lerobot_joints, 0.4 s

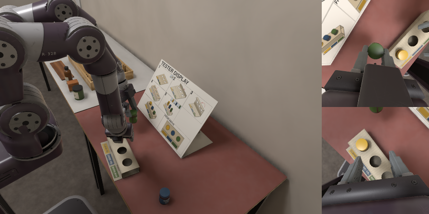R joints 11 2 83 90 120 25 7, 357 -162 913, 35 31 -88, 67 -74 0, 64. L joints -25 55 9 92 -115 -20 65, 473 -79 933, 10 -39 -92, -98 -21 -1, 36. Torso joints 819. Base. Camera -4 -692 1586, 58 53 -63, 70 -71 5
{"right_j1.pos": 11.0, "right_j2.pos": 2.5, "right_j3.pos": 82.9, "right_j4.pos": 90.4, "right_j5.pos": 120.0, "right_j6.pos": 25.5, "right_j7.pos": 7.3, "right_grip.pos": 68, "left_j1.pos": -24.8, "left_j2.pos": 55.3, "left_j3.pos": 8.6, "left_j4.pos": 92.1, "left_j5.pos": -114.8, "left_j6.pos": -20.1, "left_j7.pos": 65.3, "left_grip.pos": 38, "t1.pos": 818.5, "forward.pos": 0.0, "left.pos": 0.0, "turn_left.pos": 0.0}

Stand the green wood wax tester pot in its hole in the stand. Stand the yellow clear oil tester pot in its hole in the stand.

{"right_j1.pos": 32.1, "right_j2.pos": 6.7, "right_j3.pos": 75.7, "right_j4.pos": 93.4, "right_j5.pos": 111.0, "right_j6.pos": 22.4, "right_j7.pos": 11.2, "right_grip.pos": 68, "left_j1.pos": -37.3, "left_j2.pos": 50.8, "left_j3.pos": 14.0, "left_j4.pos": 94.1, "left_j5.pos": -102.4, "left_j6.pos": -17.4, "left_j7.pos": 58.0, "left_grip.pos": 0, "t1.pos": 818.5, "forward.pos": 0.1, "left.pos": 0.0, "turn_left.pos": 0.0}
